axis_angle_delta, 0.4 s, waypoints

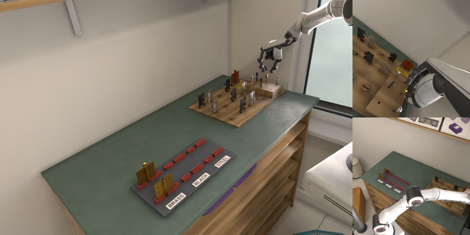R 757 -287 134, 8 1 -100, 97 23 8, 23, tips 21 44 177, 34 89 178, 8 89 177, -14 57 94, -31 56 84. Base. Camera -154 782 671, 76 -39 -51, -51 -85 -11

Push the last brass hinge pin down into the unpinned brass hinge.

position: 0.0 0.2 0.0; rotation: -0.99 -0.07 -0.07 0.1; thumb: 0.0 0.0 -0.1; index: 0.0 0.0 0.0; middle: 0.0 0.0 0.0; ring: 0.0 0.0 0.0; little: 0.1 0.0 0.0
base: 0.0 0.0 0.0
